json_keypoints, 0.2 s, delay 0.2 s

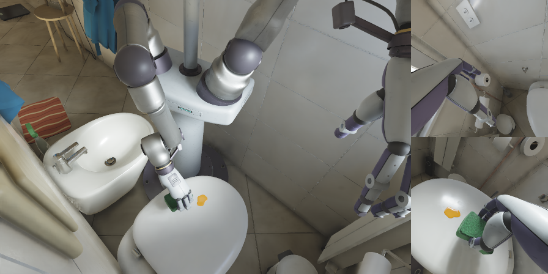R 330 179 522, 1 0 -100, 35 94 1, 48, tips 17 18 137, 25 82 139, 6 82 138, -14 78 134. L 380 518 1103, 0 0 -100, -90 -44 0, 106, tips 17 12 136, 28 -115 137, 6 -116 138, -18 -116 134. Camera 651 402 1380, -57 -26 -78, -48 87 6
{"right": {"points": [328.1, 178.3, 642.3, 318.0, 147.1, 522.0, 341.4, 210.5, 522.5], "thumb": [17.3, 18.0, 137.2], "index": [25.2, 82.0, 138.5], "middle": [5.5, 82.2, 138.1], "ring": [-14.2, 78.1, 134.0]}, "left": {"points": [379.6, 517.9, 1222.7, 323.2, 490.5, 1102.6, 436.2, 545.1, 1102.7], "thumb": [16.5, 12.1, 135.8], "index": [28.4, -114.9, 137.3], "middle": [5.5, -115.6, 137.8], "ring": [-17.6, -116.1, 133.8]}}

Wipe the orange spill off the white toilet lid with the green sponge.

{"right": {"points": [291.3, 175.1, 638.3, 290.7, 149.6, 518.2, 293.8, 202.2, 518.5], "thumb": [16.4, 24.4, 137.0], "index": [25.2, 79.0, 138.1], "middle": [5.5, 80.1, 137.2], "ring": [-13.9, 75.7, 133.7]}}
